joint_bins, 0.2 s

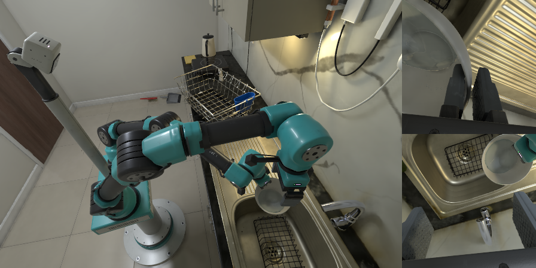R joints 4 27 59 -20 92 12, 626 -484 1242, 0 0 -100, 31 95 0, 94. L joints -47 74 49 -33 60 72, 686 -329 972, 35 -1 -94, -19 98 -8, 13. Camera 365 -696 1737, 13 70 -70, 96 -27 -8

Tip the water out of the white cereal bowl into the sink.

128 128 128 128 128 128 255 124 131 128 104 135 136 1
